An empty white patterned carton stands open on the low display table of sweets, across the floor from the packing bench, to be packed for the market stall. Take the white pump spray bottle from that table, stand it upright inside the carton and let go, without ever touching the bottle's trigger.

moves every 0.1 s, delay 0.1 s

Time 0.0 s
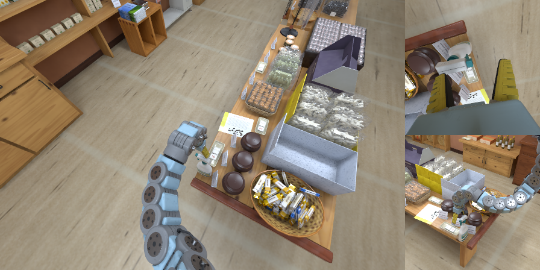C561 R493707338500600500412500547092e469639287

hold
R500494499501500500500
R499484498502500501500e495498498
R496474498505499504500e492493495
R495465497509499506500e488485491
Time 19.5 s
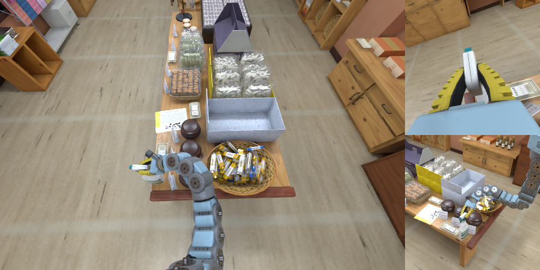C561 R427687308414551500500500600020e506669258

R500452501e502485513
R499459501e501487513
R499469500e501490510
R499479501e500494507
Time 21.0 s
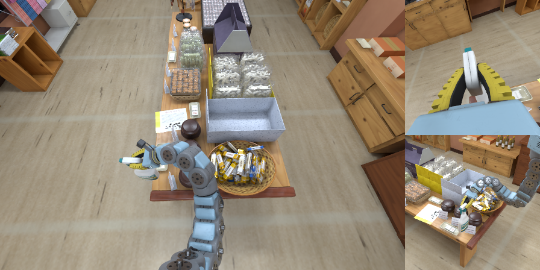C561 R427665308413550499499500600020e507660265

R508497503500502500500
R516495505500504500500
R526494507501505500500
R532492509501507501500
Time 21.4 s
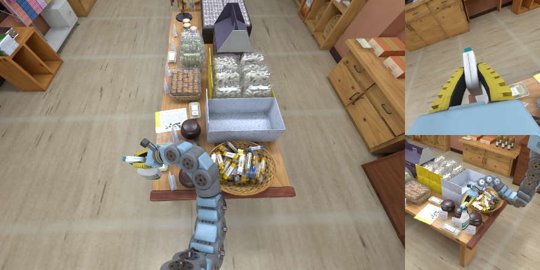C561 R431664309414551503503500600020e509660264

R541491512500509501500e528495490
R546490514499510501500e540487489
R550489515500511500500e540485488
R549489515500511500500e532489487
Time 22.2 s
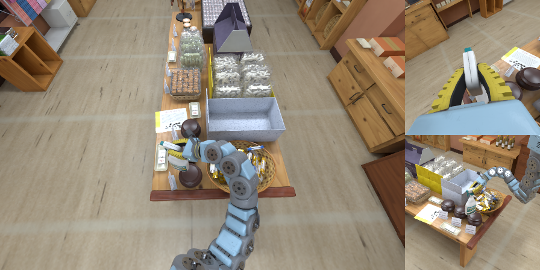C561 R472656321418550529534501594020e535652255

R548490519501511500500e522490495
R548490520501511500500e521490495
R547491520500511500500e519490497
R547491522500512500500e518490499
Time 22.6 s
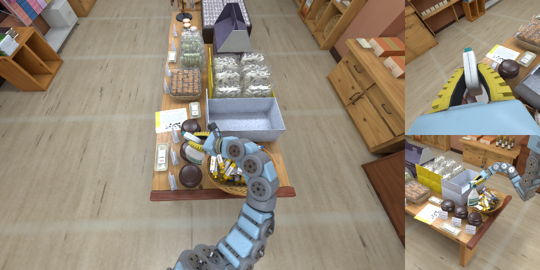C561 R493652330424550542549500587020e545648253

R546492524501512500500e517490501
R545493526500512500500e516489504
R544494528500512500500e514489508
R543493531501512499500e510491513
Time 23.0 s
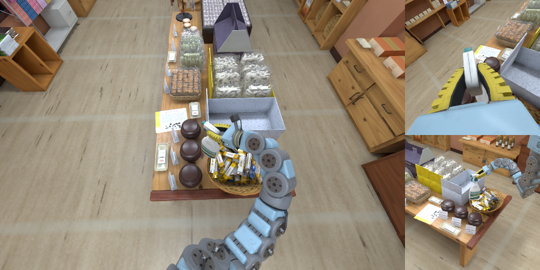C561 R513649340432550554563501578020e553643254

R541495535501512499500
R538496537500512499500
R535497539500513499500
R532497542500513499500
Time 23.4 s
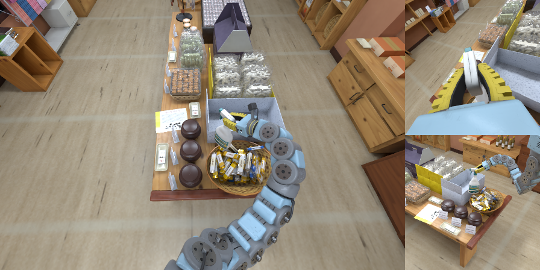C561 R531648356442550565575501566020e557640262

R527499545500512499500
R523498547500512499500
R519498549500513499500
R514499550500513498500
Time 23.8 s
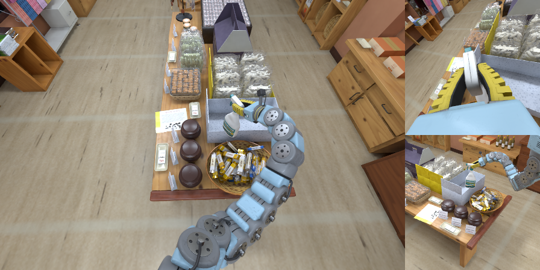C561 R543648376453549573585501553020e556635275

R509497552500513498500
R506498552499513499500
R502503551500514499500
R499513546500513499500
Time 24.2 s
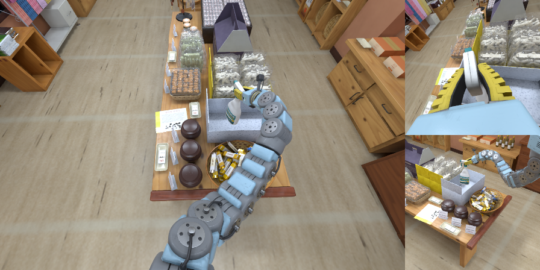C561 R546648399466549580592501538020e548629293

R497530529499513499500
R498542513499513498500
R498551502499512499500
R499551501500512500500
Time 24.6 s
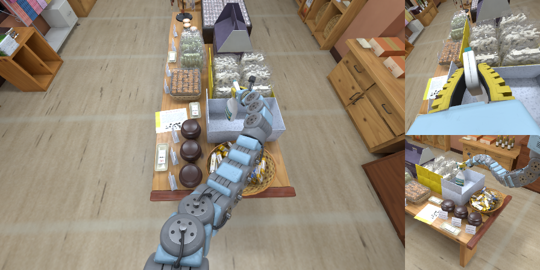C561 R546664409482550585598501521020e537632302

R500550501500512499500
R499550499499511499500
R499543499499508499500
R499535500
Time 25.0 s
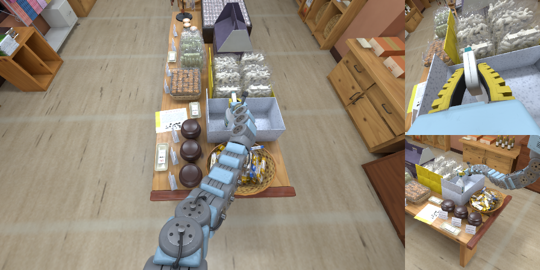C561 R546686410495549587600500505020e529644301

R499526500
R499518501
R498512501
R498506500
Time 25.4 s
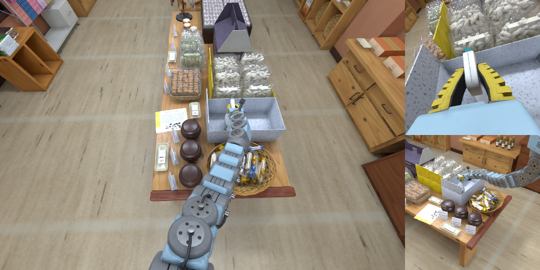C561 R546697409497550587600500503020e527648303

R499500501
R499500501
hold
hold
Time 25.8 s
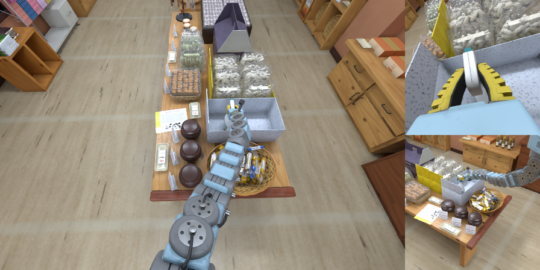C561 R546698410497551586600500503020e527648303

R500499500500500500500
hold
hold
hold
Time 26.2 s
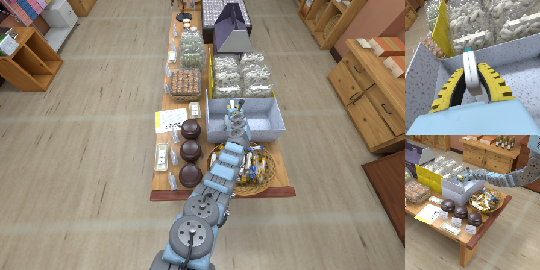C561 R546698410497551586600500503020e527648303

hold
R501500501500500500532
hold
hold
hold
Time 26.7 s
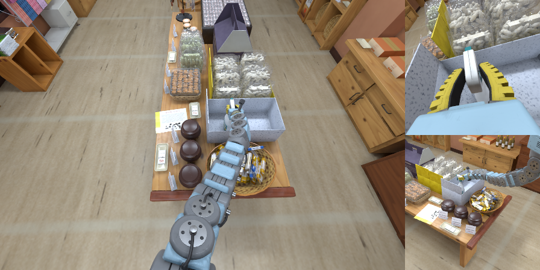C561 R547698410497550586600500503038e528647304

R500498498500500500527
R500491494501500500500
R499481488501499500533
R499469483500498500500
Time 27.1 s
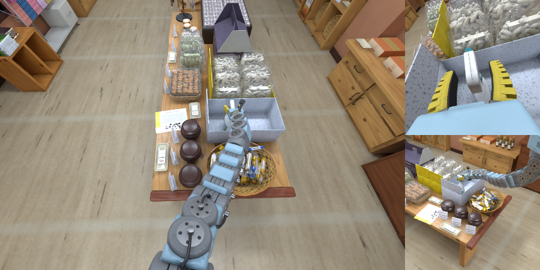C561 R547696409497550587600500503073e527648302

R500458480500496500500
R499454479501493501500
R500457480501491501500
R501466484500491501500
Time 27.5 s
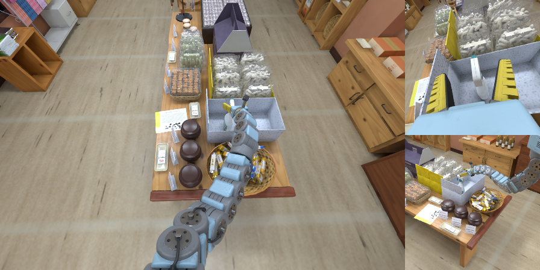C561 R546679400493550586600500508092e532647290

R500477488500493501500
R500488494
hold
hold
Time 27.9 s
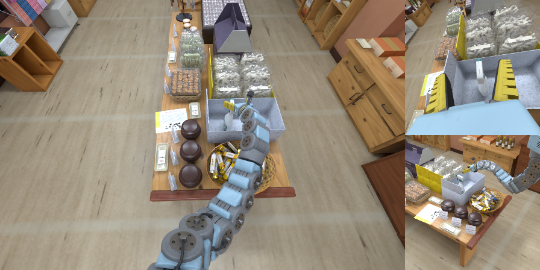C561 R546668395486550585599499517092e539644285

hold
hold
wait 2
R501500499
hold
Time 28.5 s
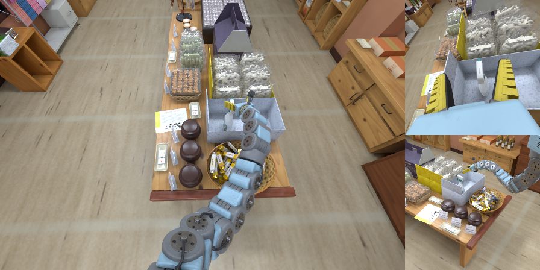C561 R546668395485550585598500517092e539644286

hold
hold
hold
hold
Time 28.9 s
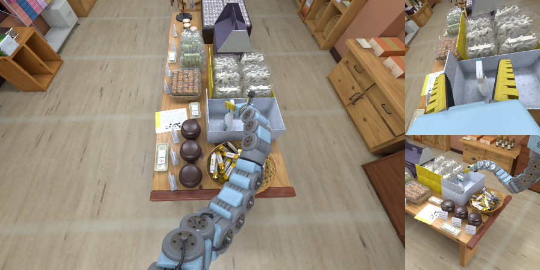C561 R547668395485550585598500517092e539644285

hold
hold
hold
hold
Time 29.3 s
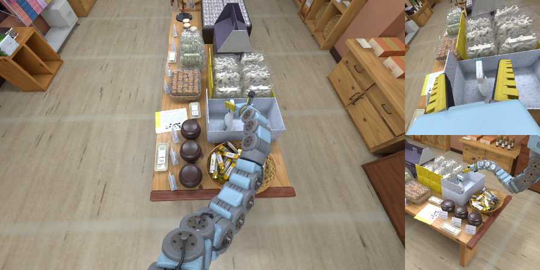C561 R547668395485550585598500517092e539644285

done
